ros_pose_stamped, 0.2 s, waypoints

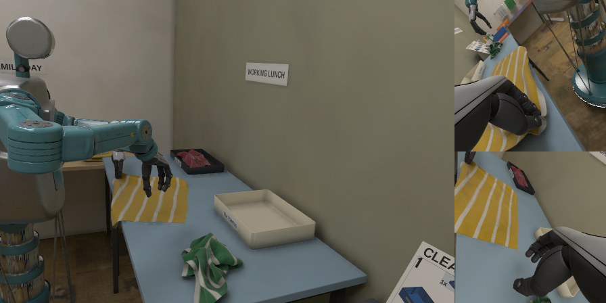R 413 -272 171, 0 0 -100, 76 65 0, 44, tips 15 17 124, 21 77 125, 4 76 125. L 364 331 28, 0 0 -100, -8 100 0, 0, tips 15 -37 124, 22 -48 125, 8 -48 126. Base. Camera 207 -1276 551, 39 89 -24, 92 -38 5
right_pose: {position: {x: 0.4126, y: -0.2716, z: 0.1713}, orientation: {x: 0.421, y: 0.907, z: 0.002, w: 0.000}}
right_gripper: {position: 0.0443}
right_thumb: {thumb_x: 0.0152, thumb_y: 0.0173, thumb_z: 0.1244}
right_index: {index_x: 0.0212, index_y: 0.0768, index_z: 0.1253}
right_middle: {middle_x: 0.0038, middle_y: 0.0764, middle_z: 0.1250}
left_pose: {position: {x: 0.3642, y: 0.3312, z: 0.0277}, orientation: {x: 0.041, y: -0.999, z: 0.002, w: 0.001}}
left_gripper: {position: 0.0000}
left_thumb: {thumb_x: 0.0150, thumb_y: -0.0366, thumb_z: 0.1243}
left_index: {index_x: 0.0221, index_y: -0.0477, index_z: 0.1248}
left_middle: {middle_x: 0.0079, middle_y: -0.0483, middle_z: 0.1256}
base: {forward: 0.0000, left: 0.0000, turn_left: 0.000}

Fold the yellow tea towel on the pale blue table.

right_gripper: {position: 0.0446}
right_thumb: {thumb_x: 0.0153, thumb_y: 0.0170, thumb_z: 0.1244}
right_index: {index_x: 0.0212, index_y: 0.0769, index_z: 0.1253}
right_middle: {middle_x: 0.0038, middle_y: 0.0764, middle_z: 0.1249}
left_pose: {position: {x: 0.3642, y: 0.3313, z: 0.0279}, orientation: {x: 0.041, y: -0.999, z: 0.001, w: 0.001}}
left_thumb: {thumb_x: 0.0180, thumb_y: -0.0606, thumb_z: 0.1142}
left_index: {index_x: 0.0191, index_y: -0.0337, index_z: 0.1178}
left_middle: {middle_x: 0.0049, middle_y: -0.0403, middle_z: 0.1206}
base: {forward: 0.0001, left: 0.0002, turn_left: 0.000}
